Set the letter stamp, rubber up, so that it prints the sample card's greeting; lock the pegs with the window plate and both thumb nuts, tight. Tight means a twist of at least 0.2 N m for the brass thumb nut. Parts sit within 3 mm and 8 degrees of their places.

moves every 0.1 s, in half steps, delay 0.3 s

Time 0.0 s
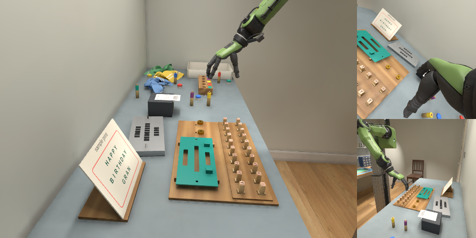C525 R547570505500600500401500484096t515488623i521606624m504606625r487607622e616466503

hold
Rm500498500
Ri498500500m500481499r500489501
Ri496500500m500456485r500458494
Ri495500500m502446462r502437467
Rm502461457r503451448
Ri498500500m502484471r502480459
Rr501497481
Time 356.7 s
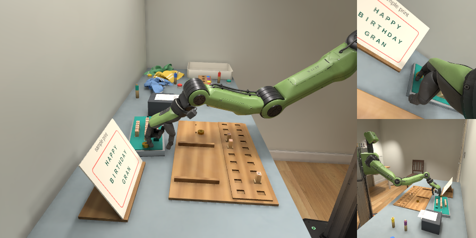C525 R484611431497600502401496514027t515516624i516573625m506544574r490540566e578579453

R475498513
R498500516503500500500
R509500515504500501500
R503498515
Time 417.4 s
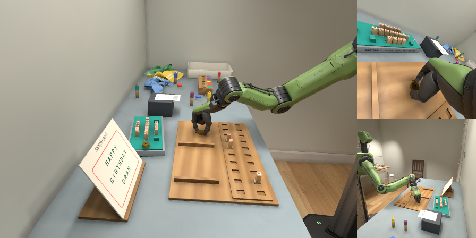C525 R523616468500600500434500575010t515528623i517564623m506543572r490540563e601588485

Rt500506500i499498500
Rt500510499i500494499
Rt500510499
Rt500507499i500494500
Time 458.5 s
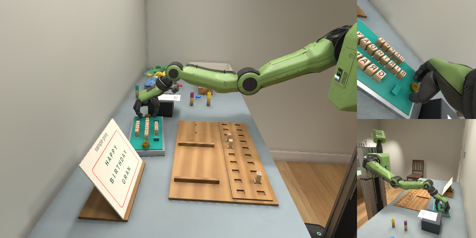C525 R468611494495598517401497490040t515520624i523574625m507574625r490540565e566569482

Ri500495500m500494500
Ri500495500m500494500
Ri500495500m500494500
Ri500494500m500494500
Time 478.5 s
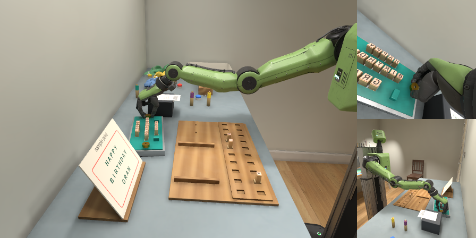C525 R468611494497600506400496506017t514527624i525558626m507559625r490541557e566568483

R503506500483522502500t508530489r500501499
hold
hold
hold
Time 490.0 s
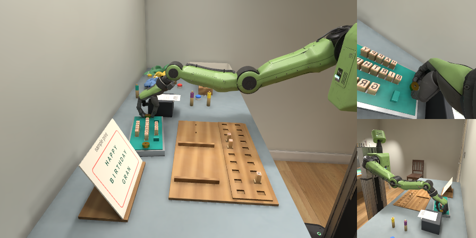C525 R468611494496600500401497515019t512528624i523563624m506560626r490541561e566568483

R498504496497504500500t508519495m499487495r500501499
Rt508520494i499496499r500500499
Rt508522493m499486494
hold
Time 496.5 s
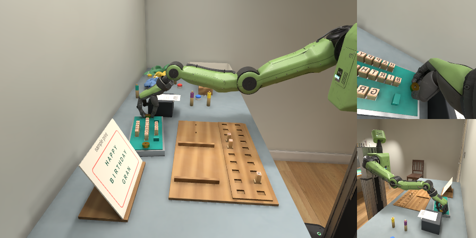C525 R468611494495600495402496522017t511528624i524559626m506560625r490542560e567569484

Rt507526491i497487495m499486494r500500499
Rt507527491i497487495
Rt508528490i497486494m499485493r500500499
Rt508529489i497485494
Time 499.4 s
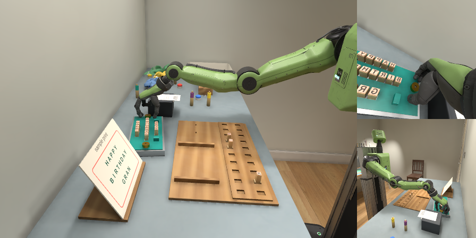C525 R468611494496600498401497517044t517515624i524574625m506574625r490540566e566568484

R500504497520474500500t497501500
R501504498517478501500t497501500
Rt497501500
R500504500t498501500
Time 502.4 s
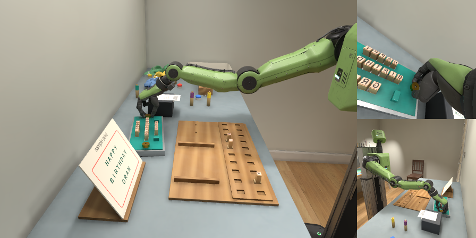C525 R468611494496600501401496512016t511529623i523560625m504559625r490541557e566568483

hold
hold
hold
Rt513531488i496483493
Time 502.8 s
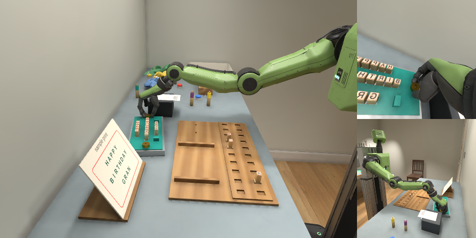C525 R468611494494599491404497527015t509529623i524559625m504559625r490543556e567570484

hold
hold
Rt508520494i498489496m501491496
Rt501503499i500498499m500498499
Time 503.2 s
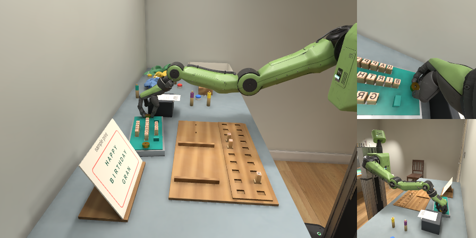C525 R468611494494599491404496527015t510529623i524560625m504559625r490544555e567570484

Rt500499500i500501500m500501500
Rt500498500i500502500m499502500
Rt501497500i500503500m500503500
Rt502495500i500508500m500508500r500499502
Rt504489501i500512500m501514500r500498506
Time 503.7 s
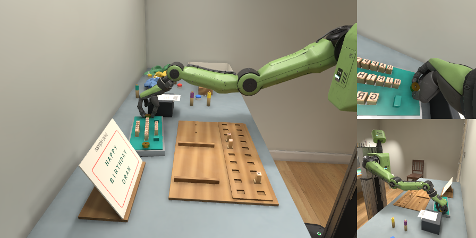C525 R468611494494599491404496527019t509527623i524561625m504561625r490544555e567570484

Rt506489501m502511500r500497506
Rt506491501m502505500r500498506
Rt505494501r500499505
hold
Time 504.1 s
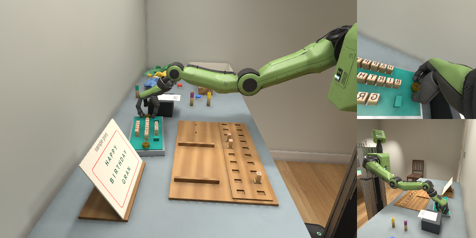C525 R468612494494599491404497527036t512521623i524571625m504572625r490542559e567570484

hold
R500502500507490498500r500500501
R500502500515480497500t501497501
R500500500520474497500
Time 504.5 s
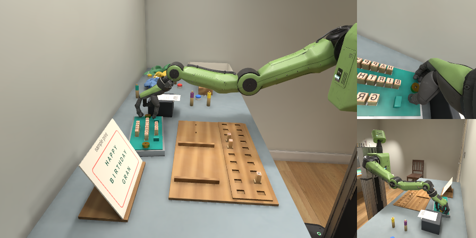C525 R468611494494599491404497527043t516517624i524574625m506574625r490540565e567570484

R501502498520474497500t498499501
R501502498520474497500
R500504497518474499500t497501500
R500504497520474500500t496501500
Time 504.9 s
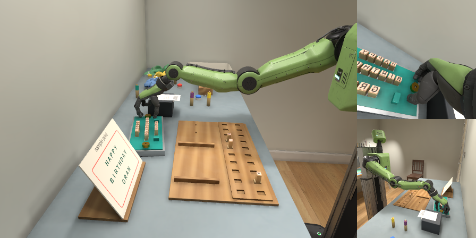C525 R468611494496600501401496513045t518514625i524574625m506574625r490540566e566568483

R500504500519476502500t496502499
R500504500512486501500
R500504500504494501500t498502499
hold
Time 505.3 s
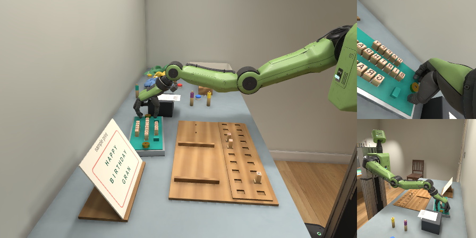C525 R468611493496599514400497494044t516515625i524574625m506574625r490540566e566568482

Rt499502500
R499502502t500503500
Rt501507500i499497500m500498500r500500499
Rt502515498i499493499m500494499r500500497
Rt503525494i499487498m500488497
Rt504530490i499484496m500485495r500500497
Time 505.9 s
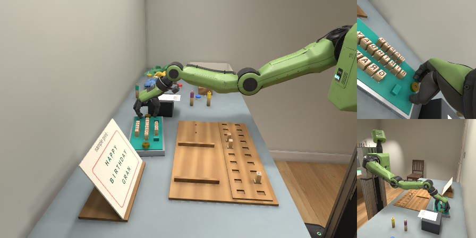C525 R468611494495598517401497490042t514518624i524574625m506574625r490540566e566569482

Rr500500497
R496500499499502502500t503526491i498488497m500491498r500500497
R494500501492512501500t503526490i498487496m499490497r500500497
R495500504483520499500r500501497
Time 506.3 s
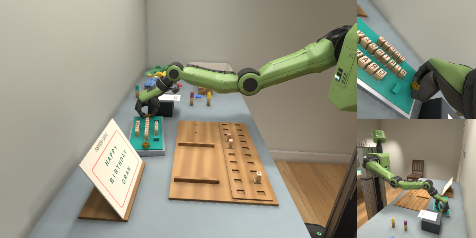C525 R469612494495598517401497490019t515530623i523564624m506563622r490540563e567569482

R495502504480526500500t505527489i499489496
R495502504479528501500r500501498
R496502505480528503500
R495502504480528503500
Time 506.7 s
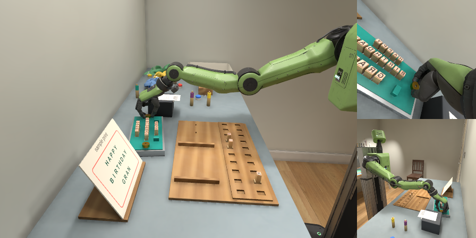C525 R468612494496599512400497497017t513530623i523562624m505562623r490541559e566569483

R496502502479528504500t509527489r500501499
R496502502481526505500
R494502501488516503500
hold
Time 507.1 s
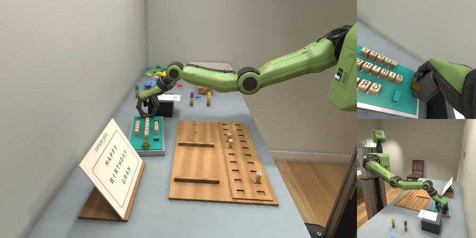C525 R468612494496600498401497517017t511531623i524562624m505562623r490542557e566569483

R493502500499502502500t513527489i497489496r499501500
hold
hold
hold
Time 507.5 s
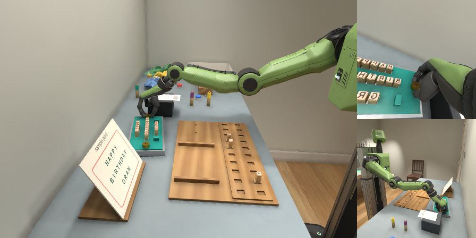C525 R469612494494599490404497529016t509531622i524562624m505562623r490542556e567570484

Rt514527489
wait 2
Rt508514496i499494498m500495498
R494502498t499500500i500499500m500499500
Rt500499500i500502500m500502500
Rt501498500i500503500m500503500
Rt502498500i500505500m500504500
Rt503492501i500508501m500508501r500499502
R498502499t506491501r500499505
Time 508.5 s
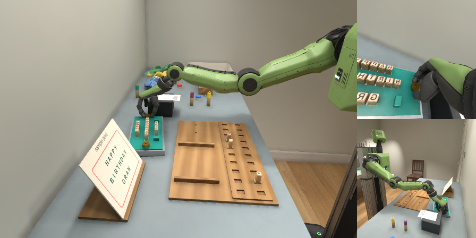C525 R468612494494599490404497529020t508528623i523563624m505562623r489543556e567570484

Rt508491502i500505501m501506502r500499505
Rt507493502r501499505
Rt505495501i500502500m501502501r501499504
Rr500498504
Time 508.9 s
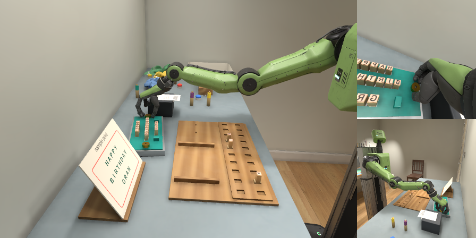C525 R468612494494599490404497529033t511523623i523571625m505570624r489542558e567570484

Ri500501500m500501500r500499503
hold
hold
R500500500508490499500t501499500
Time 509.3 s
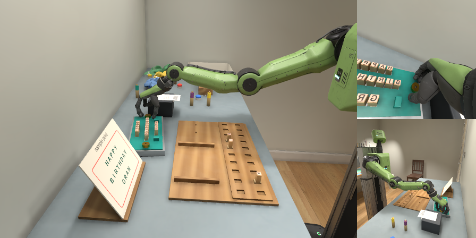C525 R468611494494599490404497529041t517518624i523573625m506573625r490541564e567570484

R500500500517478498500t500499501
R500500497521472496500
R500500497522470497500t498500500
R500502497522470497500t497500500
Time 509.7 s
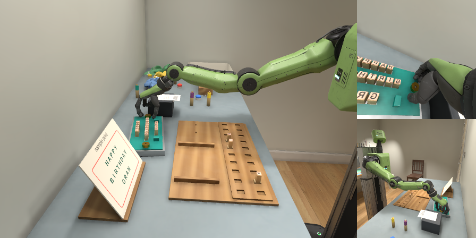C525 R468611494495600493403497524042t518517624i523574625m506574625r490540566e567569484

R500502497523470500500t497501500
R501502496522472501500t497501500
R501502496522474501500t497501500
R501502498514482501500
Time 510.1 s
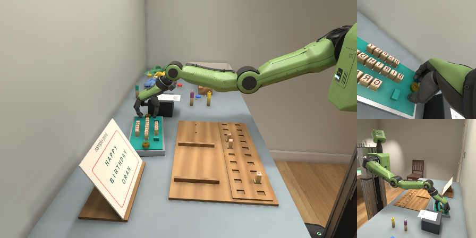C525 R468611494497600509400497502041t517518625i523574625m506574625r490540566e566568483

R500502500t498501500
hold
hold
Rt501506499i500496500m500495500
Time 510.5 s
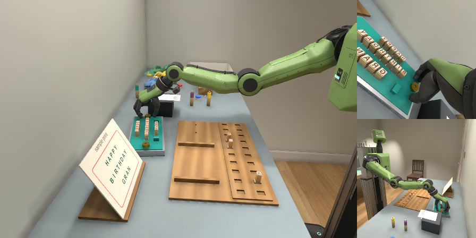C525 R468611494494598520401497486040t514519625i523574625m506574625r490540566e567569482

hold
Rt501502500i500496500m500495500
Rt501498500i500496500m500495500
Ri500496500m500495500
Ri500496500m500495500
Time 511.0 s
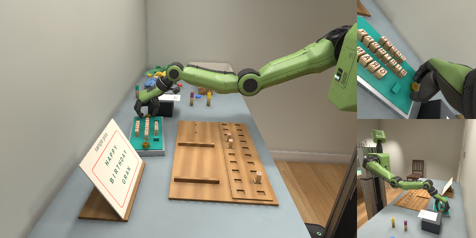C525 R468611494494598520401497486031t514524624i523571625m506570625r490540566e567570482

Ri500496500m500495500
Ri500496500m500495500
Ri500496500m500495500
Ri500496500m500500499
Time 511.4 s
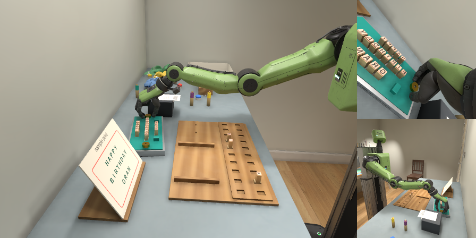C525 R468611494494598520401496486028t515522624i523566625m506564625r490540566e567570482

Ri500496500m500501499
Ri500495500
Rt501507499i500497499m500496499
Rt502521495i498491496m500490496r500500497
Rt503531490i497485494m499485493
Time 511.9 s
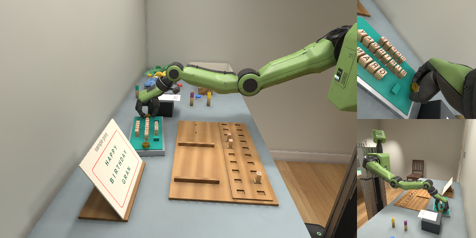C525 R468611494494598520401496486026t515522624i524562626m506562625r490540566e567570482

Rt503531488i497484493m499484492r500500497
Rt503531488i498483493m499483492r500500497
hold
R499500502496508499500i497483494r500500497
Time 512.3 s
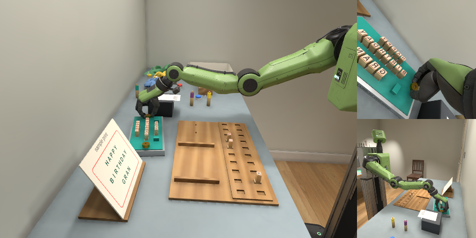C525 R468611494494598520401496486018t515527623i523560625m506560624r490540564e567570482

R500502503486518499500i496484494r500501497
R500502503480526500500
R500502503478528499500t505531488r500501497
R500502503477530500500
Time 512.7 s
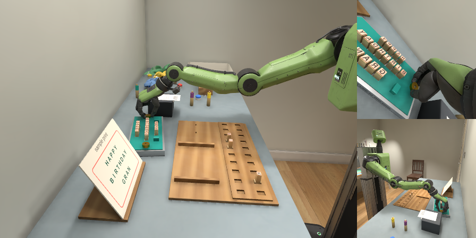C525 R468611494494598519401496488017t515528623i525559625m507560625r490540560e567569482

R502502504479530501500
R502502504478530503500t509531487m498482491r500501499
R502502504479530504500
R502502504482524504500
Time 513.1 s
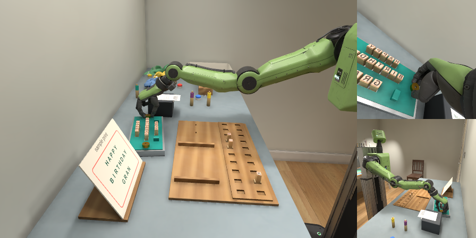C525 R468611494497600504400496508017t511528623i524558625m507560625r490542557e566568483

Rt512531488m498481491r500501500
hold
R500502500
Rt512530488i496483493m505486493
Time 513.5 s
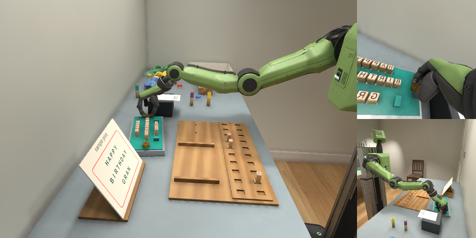C525 R468611494494599491404496528016t510528623i524558625m507561625r490543556e567570484

hold
hold
hold
R497500490
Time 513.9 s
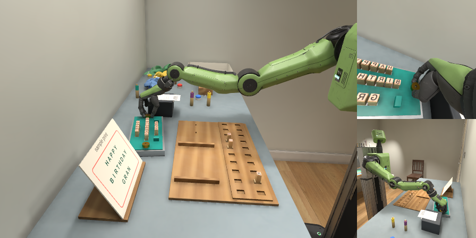C525 R468611494494599490404497529015t511529623i524559625m502558624r490543556e567570484

hold
hold
Rt504516495i498490496m498492496
Rt500501500i500499500m500499500
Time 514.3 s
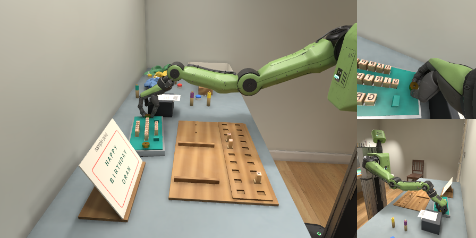C525 R468611495494599490405497530016t515528623i524561626m508558624r490543556e567570484

Rt500499500i500501500m501501500
Rt501498500i500503500m501503500
R500500493t501497500i500504500m501503500
R499500494t502493500i500509500m500510500r500499502
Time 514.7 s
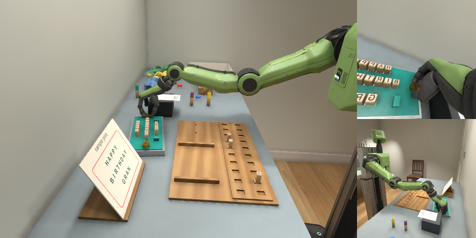C525 R468611495494599490405497530019t513527624i524562626m507559625r490543556e567570484

Rt501491501i500511500m500514500r500499505
Rt501495501i500508500m499514500r500499505
Rm499505500r500499505
R502502501m499499500r500499505
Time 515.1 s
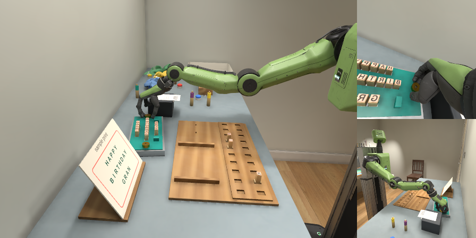C525 R468611493494599490404497529032t515521624i524569626m508567625r490543557e567570484

Rr500498504
hold
R498502499
Rt499499500
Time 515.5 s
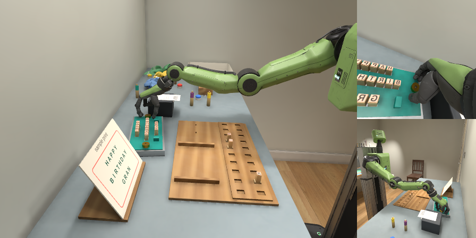C525 R468611494493599490404497529041t516519624i524574626m507575625r490541564e567570484

hold
R500502500506494499500
R500500500514482498500
R500500500520474497500
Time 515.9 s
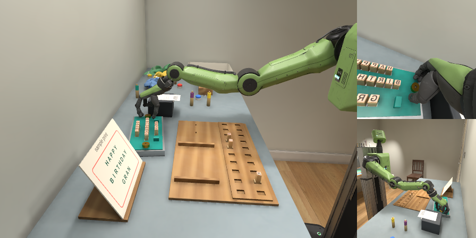C525 R468611494494599490404497529041t516518624i524574626m507574625r490540566e567570484

R498500499521472496500t498500500
R500500497522470497500
R500502497521470499500
R501502496523472500500
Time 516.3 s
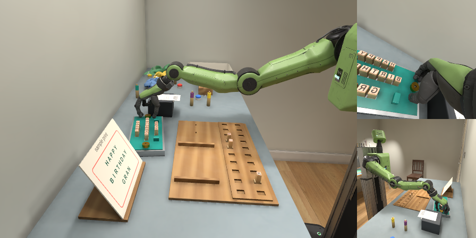C525 R468611494496600499401496516041t516518624i524574626m507574625r490540566e567569484

R501502496522472501500
R501502496517478501500
hold
R500502500503496500500t500501500i500499499
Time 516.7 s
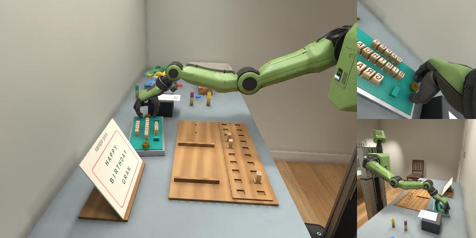C525 R468611494496599514400496494041t514519624i524574626m507574625r490540566e566568483

Rt501501500
R500502500500500500500
hold
hold
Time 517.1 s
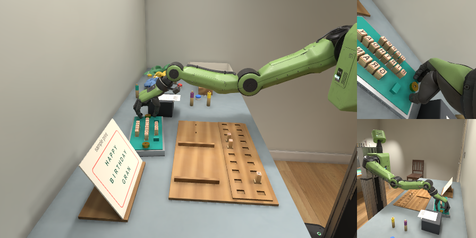C525 R468611494494598520401497486041t514519624i524574625m507574625r490540566e567569482

Rt501505500i500496500m500495500
hold
Rt501505500m500495500
Rt501499500i500497500m500495500
Ri500497500m500495500
Ri500497500m500495500
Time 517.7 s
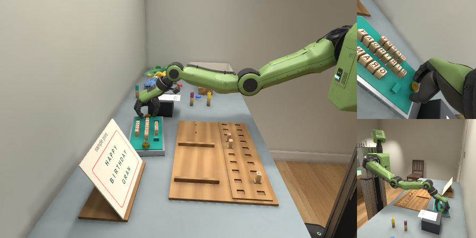C525 R468611494494598520401497486034t514521624i524571625m507571625r490540566e567569482

Ri500497500m500495500
Ri500497500m500495500
Ri500497500m500495500
Ri500496500m499500500
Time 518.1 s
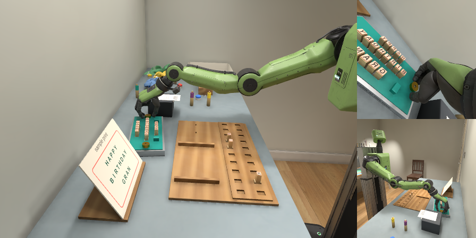C525 R468611494494598520401497486030t514522624i524567625m507565625r490540566e567569482

hold
Ri500496500
Ri500498500
R500502500t501514497i499495498m500493497r500500499
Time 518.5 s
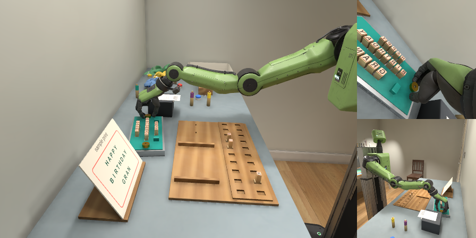C525 R468611494494598520401497486027t515521624i524563625m506562626r490540566e567569482

Rt502527493i498489496m500488495r500500497
Rt503534487i498484494m499484492
Rt503530488r500500497
Rt503531488i497484494m500484492r500500497
Rt502527491i497485495m501486494
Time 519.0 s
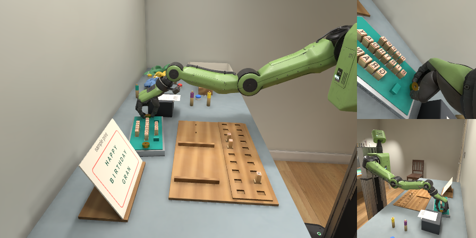C525 R468611494494598520401497486018t516527623i523561625m506560625r490540564e567569482

Rt502526491i497486495r500500497
R500502500496506499500t502528490i497485495m498485493
R500502500486518499500t502531488i497484494m498484492r500501497
R499502502480526500500
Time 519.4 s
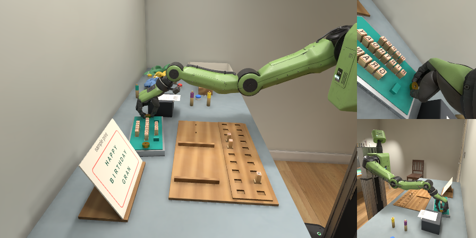C525 R468611494494598520401497486017t516528624i524561625m507559625r490540560e567569482

R499502504478528499500
R499502504477528500500t506531488r500501499
R499502504478530503500
R500502503479530504500
